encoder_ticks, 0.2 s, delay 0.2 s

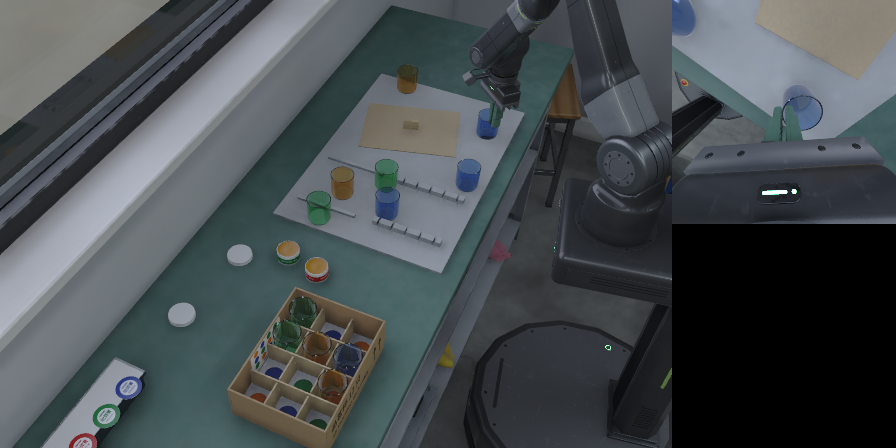R joints 40 47 100 0 33 -76, 352 -332 891, 0 0 -100, 58 -81 0, 5. Torso joints 535. Base. Camera 310 1194 2066, 20 -66 -72, -96 -28 -1
2505,2586,3184,2051,2421,1184,5,535,0,0,2048

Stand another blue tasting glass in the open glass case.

2504,2550,3182,2050,2458,1186,0,535,0,0,2048
